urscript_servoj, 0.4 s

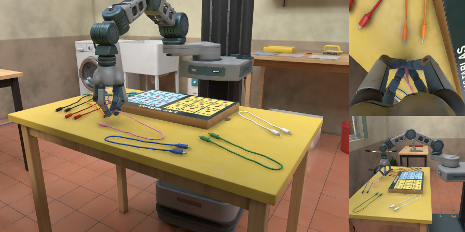R joints 48 -49 59 63 0 58 -99, 676 -114 45, 0 0 -100, -17 99 0, 14, tips 0 -14 155, 9 0 152, 0 18 157, -18 0 157. Torso joints 573. Base. Camera 1471 548 349, -85 -44 -31, -46 89 -1
servoj([0.8340, -0.8516, 1.0295, 1.1034, -0.0004, 1.0088, -1.7242])
rq_move(233)
set_thumb([0.000, -0.014, 0.155])
set_index([0.009, 0.000, 0.152])
set_middle([0.000, 0.018, 0.157])
set_ring([-0.018, 0.000, 0.157])
set_torso([0.573])
set_base([0.000, 0.000, 0.0000])

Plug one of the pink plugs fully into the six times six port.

servoj([0.8823, -0.9296, 0.8870, 1.2103, -0.0005, 1.0154, -1.6283])
rq_move(255)
set_index([0.007, 0.000, 0.152])
set_middle([0.000, 0.005, 0.151])
set_ring([-0.007, 0.000, 0.152])
set_base([0.000, 0.000, 0.0004])
